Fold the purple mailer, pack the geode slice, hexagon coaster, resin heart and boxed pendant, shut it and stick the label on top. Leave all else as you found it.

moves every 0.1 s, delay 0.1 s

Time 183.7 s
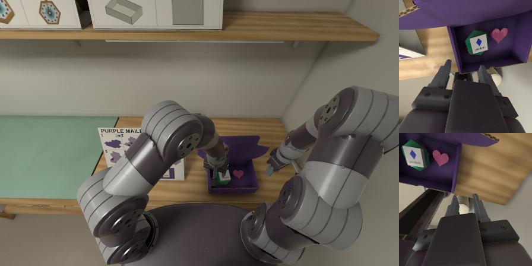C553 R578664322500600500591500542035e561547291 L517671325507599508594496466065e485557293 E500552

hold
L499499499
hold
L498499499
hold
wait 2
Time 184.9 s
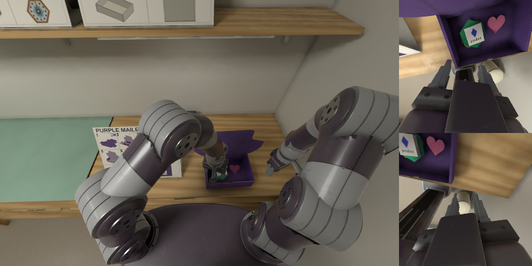C553 R578664320500600500591500542035e561547290 L516671323507599507593496465065e483556292 E500552

B453500459
B463500468
B479500481
hold
hold
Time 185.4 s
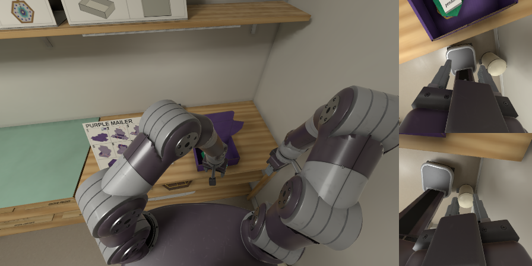C552 R578663323500600501591500542035e561547294 L516671326507599508593496465065e484556297 E500552

hold
hold
hold
hold
hold
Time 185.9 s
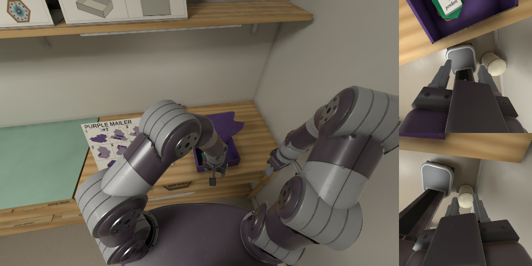C553 R578664322500600500591500542035e561547291 L516671325507599508593496465065e484556294 E500552

hold
hold
hold
R497498504501498500500 L494497505500502500470
R495497512501494499500 L489494512500505501500
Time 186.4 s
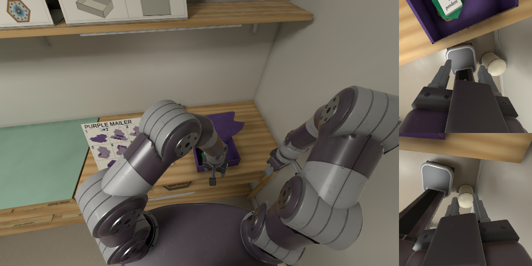C553 R578664322500600500591500542035e561547291 L516671325507599508593496464065e484556293 E500552

R491495523501490499500 L481490523500509501500
R488493533502487499500 L474487533501513502500
R487493539502484499500 L470485539501515502500
R487492541503483498500 L469484540500515503500
R486492541503482498500 L468482541501515503500
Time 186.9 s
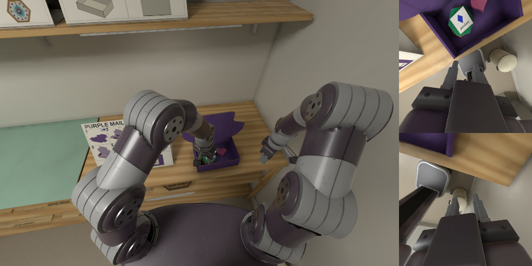C553 R573661338502600503579497562035e558548296 L504665341506600507583498445035e477555299 E500552

R486492541503482499500 L468479541501516503500
R486492541504483499500 L467479541501516503500
R486492541504483499500 L468481541501515503500
R486491542503482499500 L469484539501515503500
R486492542503482499500 L472488536501514503500
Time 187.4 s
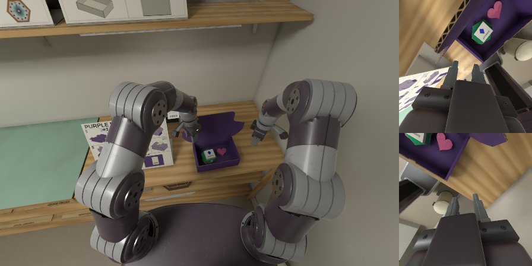C553 R566657361503600508554491584035e554552305 L487654364504600506564502423035e467555307 E500552

R486492542503482499500 L478492527501510502500
R486492542503482499500 L486496517501507501500
R487492539504484499500 L493498508
R488493535504485499500 L498499501501501501500
R491494526503488499500
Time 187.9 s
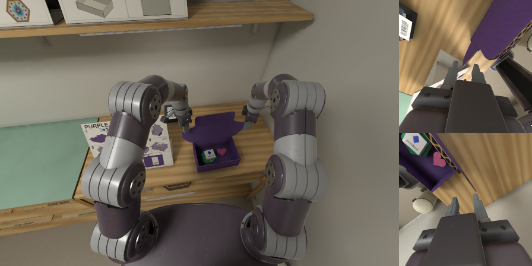C553 R559653383502599514524486596035e551560315 L478652374502600506552504415035e463559313 E500552

R494496516502493499500
R497498508
R499498502501499500500
hold
hold
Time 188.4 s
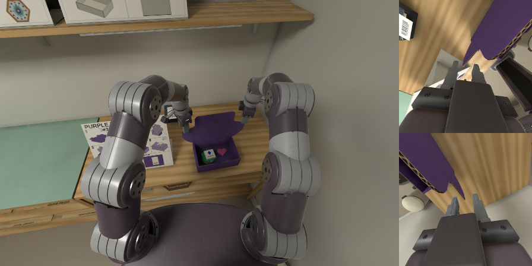C553 R556652390502599516515484598035e550563320 L479652374502600507552505415035e463558313 E500552

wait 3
L500500499
hold
L500499499
hold
hold
R498510498498503501500 L499510500499498500500
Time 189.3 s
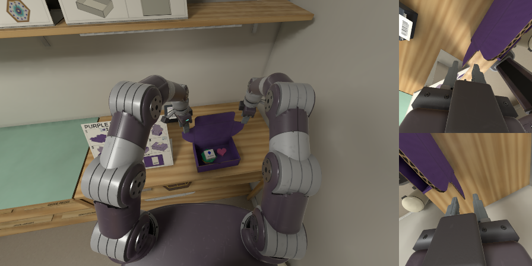C553 R556652390501599516515484598035e550563320 L479652374502600507552505415035e464559313 E500552

R497519498496505501495 L498520500499496500495
R498521500496503501500 L498522500
R499516500497501500479 L499517499500499500483
R500508498499502500500 L500508499500498500500
R500503496500505500500 L500502497500495500500
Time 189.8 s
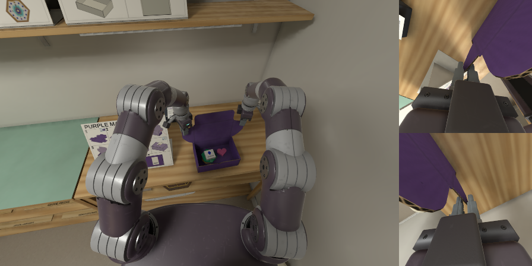C553 R556660390501600510520490598014e550569324 L478661375501600505555504417013e464563316 E500552

R500501492499510501500 L502500492501490499500
R500501488499515502500 L503500488502485498500
R499501487500518502500 L504500488503482498500
R498501487502519502500 L505500489503481497500
R496500487503519502500 L506499490504482497500
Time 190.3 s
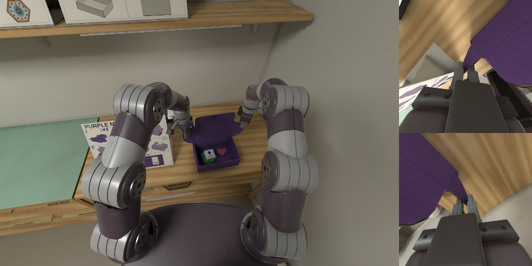C553 R556661386501600510543491590014e550567322 L480661371502600509574504433014e464561314 E500552

R495500487504519502500 L507499491504482496500
R494499488506517502500 L508499491505483495500
R493499488507516503500 L508499492505484495500
R492499488508516503500 L509499492506484494500
R492499488509516503500 L510500492507484493500
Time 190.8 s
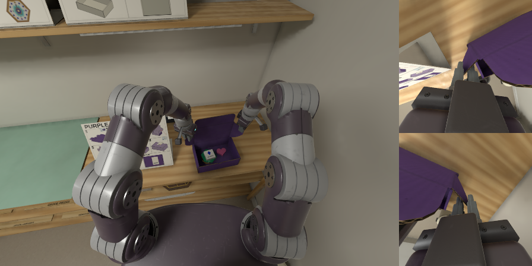C553 R554661380501598520570485570013e549561316 L484662366506598519592502461014e465557308 E500552

R491499489509516504500 L510500493507485493500
R490499491509515505503 L510499495507486492500
R490500491509514505500 L511500495507486491500
R490500491509513505500 L511500496507487491503
R490500492509512506500 L511501496506488491500
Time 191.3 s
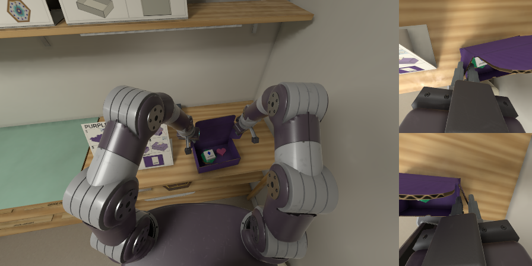C553 R550662375502593536588482544017e547556309 L490662364513593534599491488013e467555303 E500552

R490501493509512507500 L512501497506488490500
R491501494509511506500 L511501497506489490500
R492502494509510506500e497501496 L510502496505490491500
R495503496509507506500e499502500 L510502496504491491500
R497504498508504506500 L509502497503493492500
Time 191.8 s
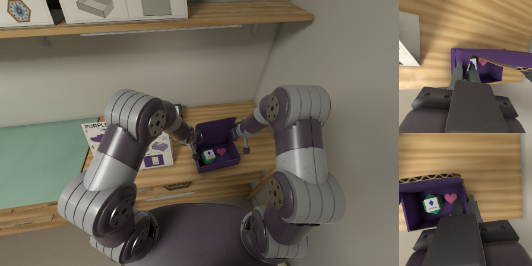C553 R546663372501586552597486521017e545555306 L495663363520586547596474507017e468555301 E500552

R498505498508503506500 L506501498502496495500
R499505499508502505500 L503500499502499498500
R500503499510500506500
R501501499513499507500
R501500499514498508500
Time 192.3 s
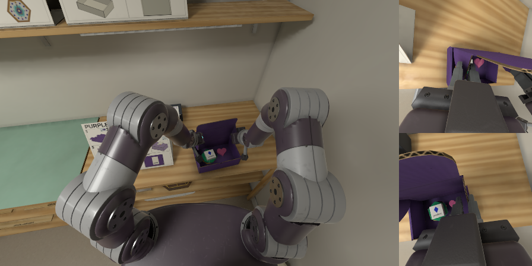C553 R545665372493575566598494516017e547557307 L497663362523583551594467511017e469556300 E500552

R500500499513497508500
R500501499508498505500
hold
hold
R499499499500500500497
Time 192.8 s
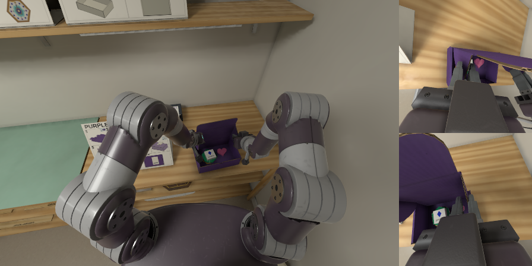C553 R546665372485563576598500519016e552562309 L497663362523583551594468511017e468556300 E500552

hold
R500499499500500500486 L500500498
L501503494501500499500
R499500498501500500500 L502507490501500498500
R499503494506500501500 L503509487502501498500
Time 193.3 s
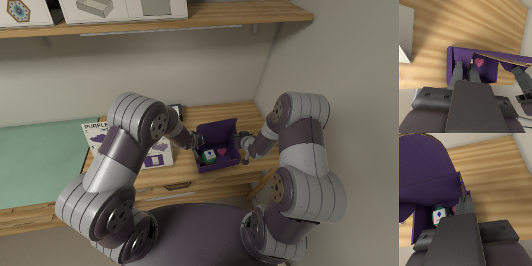C553 R546665372485563576598501518002e552562309 L497664361523582552594467511017e469557300 E500552

R500506491511499502500 L502510487502501498500
R501508489514499502500 L502511488502501497500
R501510489516500502500 L502512489503501497500
R501511489516500502500 L502508493
R501511490514499501500
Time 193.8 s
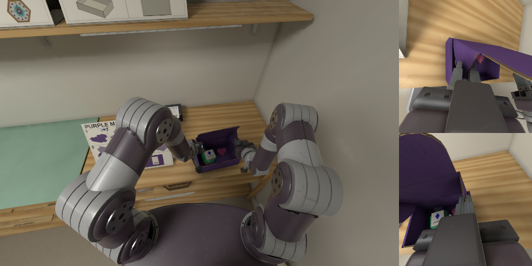C553 R546669368483542589598501518002e556574314 L498670355527579555592463508018e470560301 E500552

R500507493508500500500 L500499499
R499502496503500500500
hold
hold
R499500499 L496486491
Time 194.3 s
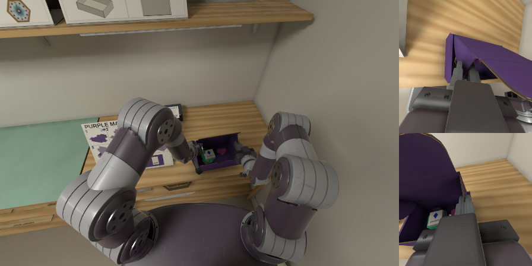C553 R547672366482532593598501519002e559585317 L498671355527579555592462508017e471561301 E500552

L492475484500501500513
L491479487500505505500
L492488495500510510500
L491490499500513512500
L488488500501514512500
